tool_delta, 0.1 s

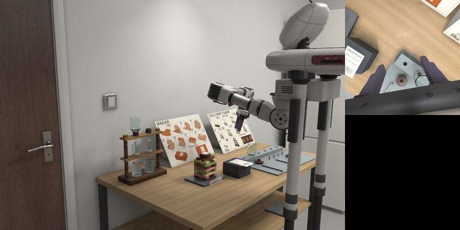R 401 413 1923, -24 97 0, 0 0 100, 72. Base. Camera 1419, 0 17 99, 100 1 0

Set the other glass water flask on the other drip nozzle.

R449520514500498500500 B500500500
